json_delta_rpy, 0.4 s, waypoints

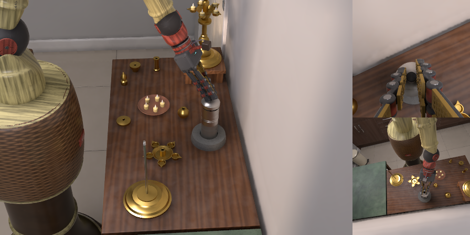R 613 142 990, 51 -16 -84, -29 -96 0, 16. Camera 570 -1106 1980, -4 75 -66, 100 6 1

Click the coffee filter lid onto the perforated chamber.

{"arm": {"position": {"x": 0.6, "y": -0.3, "z": -14.5}, "rotation": {"roll": 0.1, "pitch": -0.1, "yaw": 0.0}, "grip": 0.05}}
